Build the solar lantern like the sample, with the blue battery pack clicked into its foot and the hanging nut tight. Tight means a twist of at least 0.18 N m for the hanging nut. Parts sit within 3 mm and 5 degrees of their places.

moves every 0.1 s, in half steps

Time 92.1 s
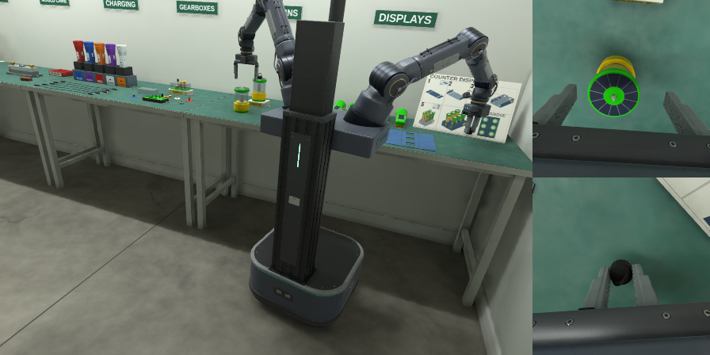C524 R746602636500600500596500527027e692505592 L477572728500600500593500464108e504471668

R453420490
R465438493
R477460494
R486480497
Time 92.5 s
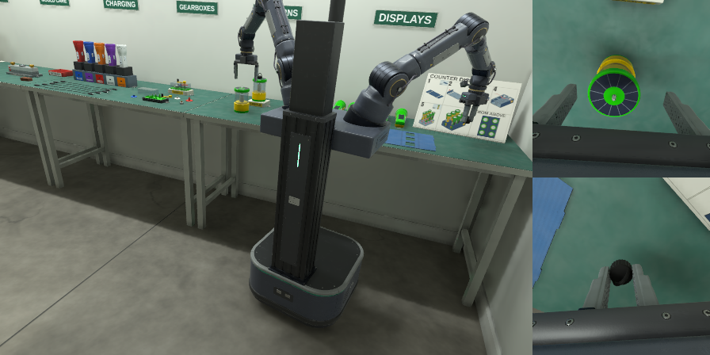C524 R738589634500600500596500527027e687493588 L477572728500600500593500464108e504471668

hold
hold
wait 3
R501500496
hold
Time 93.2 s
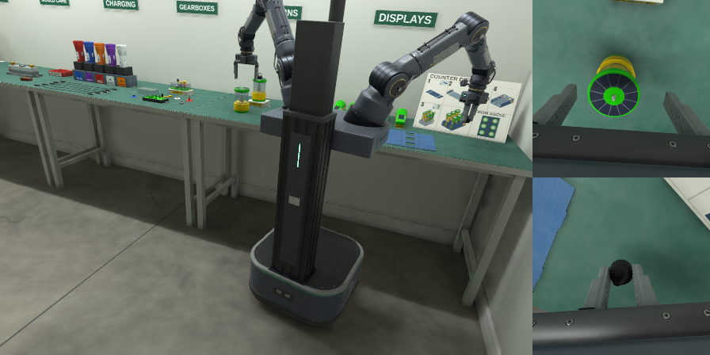C524 R738588634500600500596500527027e686492588 L477572729500600500593500464108e504471668

hold
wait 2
B499505502
B497513506
B494522510
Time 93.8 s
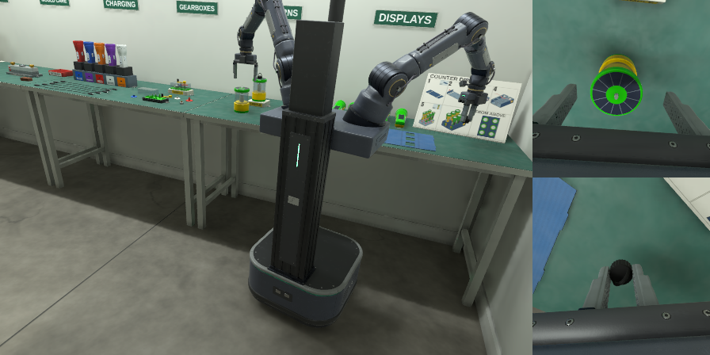C524 R736589635500600500596500528027e684492589 L475571728500600500593501464108e501471668

B491531514
B489540518
B487548521
B485554524
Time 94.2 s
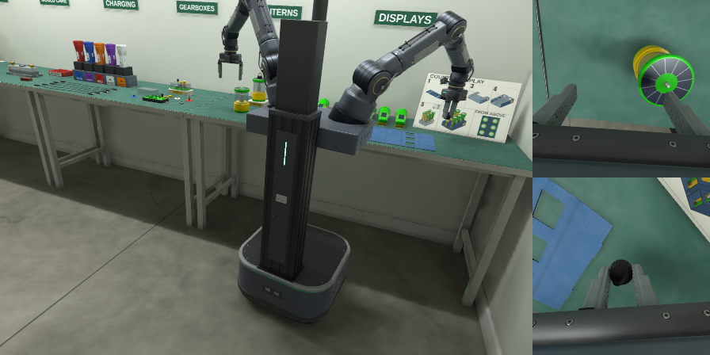C524 R718588648500600500594500533027e669492599 L452572728500600500595500469108e482471669

B483561527
B482564529
B481568531
B480570532
